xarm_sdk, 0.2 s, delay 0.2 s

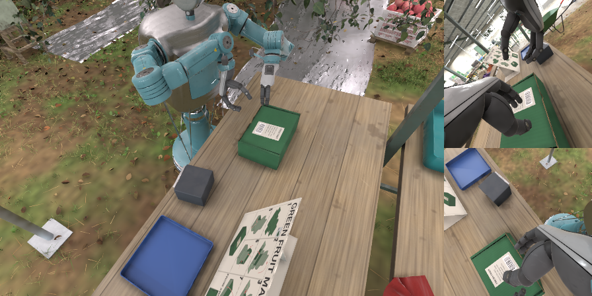R 491 -106 230, 78 24 -57, -44 -44 -78, 50, tips 15 14 124, 21 79 126, 4 80 125. L 500 21 175, 6 -7 -100, -56 82 -9, 39, tips 15 -20 124, 21 -74 125, 4 -74 125. Base. Camera 937 -623 810, -47 41 -78, 71 70 -6
right.set_servo_cartesian([491.2, -105.8, 230.4, -126.2, -14.0, -63.2])
right.set_gripper_position(447)
right.move_thumb(14.7, 14.0, 124.2)
right.move_index(21.2, 79.5, 125.7)
right.move_middle(4.3, 79.5, 125.3)
left.set_servo_cartesian([500.0, 21.2, 175.3, -175.1, 0.5, -145.5])
left.set_gripper_position(341)
left.move_thumb(15.3, -20.1, 124.0)
left.move_index(20.9, -73.7, 125.2)
left.move_middle(4.1, -73.7, 125.2)
base.move(0.0, 0.0, 0.0)

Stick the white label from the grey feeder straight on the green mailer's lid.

right.set_servo_cartesian([491.4, -105.5, 230.2, -126.2, -14.0, -63.2])
right.move_thumb(14.8, 13.9, 124.2)
right.move_index(21.1, 79.6, 125.7)
right.move_middle(4.4, 79.6, 125.3)
left.set_servo_cartesian([469.2, 104.4, 197.2, -171.3, 0.1, -136.7])
left.set_gripper_position(431)
left.move_thumb(15.2, -14.2, 124.0)
left.move_index(20.8, -79.2, 125.2)
left.move_middle(4.1, -79.8, 125.2)
base.move(0.0, -0.2, 0.0)
